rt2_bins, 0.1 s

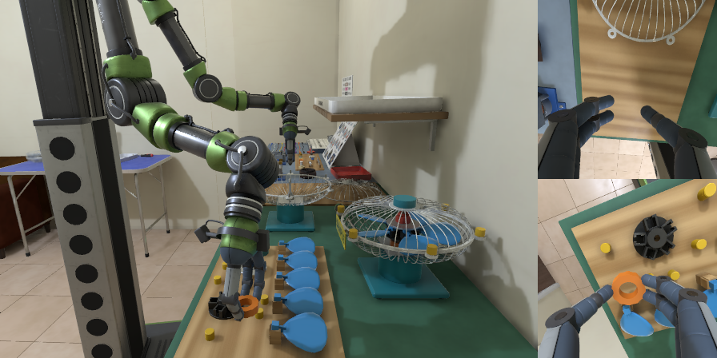R 335 -543 69, 0 0 -100, 41 91 0, 36, tips 0 -27 145, 12 27 146, -12 26 147. L 557 265 143, 0 0 -100, -18 -98 0, 36, tips 0 27 146, 12 -26 146, -12 -26 147. Base. Camera 335 -1019 407, 10 96 -25, 99 -11 -3

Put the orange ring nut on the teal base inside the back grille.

0 134 147 137 128 128 150 211 128 128 128 128 128 128 128 128 128 128 128 128 128 128 128 183 128 128 128 128 128 128 128 128 128 128 128 128
